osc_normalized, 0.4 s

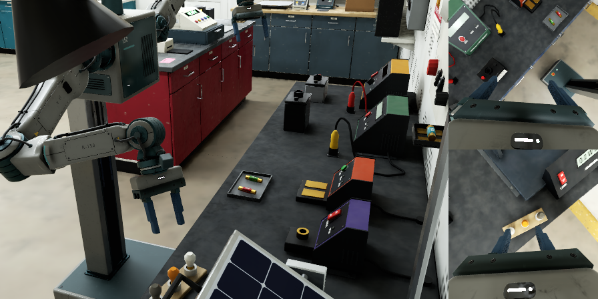R 539 -623 1035, 32 -25 -91, -57 -82 3, 52. L 442 387 1263, 32 -30 -90, -79 -61 -8, 110. Camera 940 -1378 1611, -30 86 -42, 94 33 0

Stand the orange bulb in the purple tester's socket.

[-0.007, -0.012, -0.234, 0.026, 0.018, -0.048, 0.05, 0.000, 0.000, 0.000, 0.000, 0.000, 0.000, -1.00]
